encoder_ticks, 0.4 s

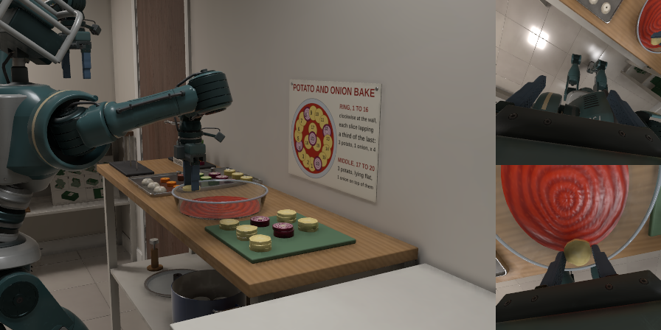R joints 113 45 -115 114 -78 77 -98, 410 -184 84, -1 -1 -100, -31 -95 1, 47. L joints 157 39 -101 108 -31 105 -108, 252 142 389, 0 0 -100, 0 -100 0, 110. Torso joints 377. Base. Camera -504 -1318 420, 70 69 -19, 70 -71 0
3339,2566,744,3347,1166,2929,930,47,3832,2495,903,3275,1698,3240,818,110,377,0,0,2048

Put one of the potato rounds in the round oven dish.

3327,2565,740,3345,1154,2920,931,45,3832,2494,903,3274,1698,3240,818,110,377,0,0,2048
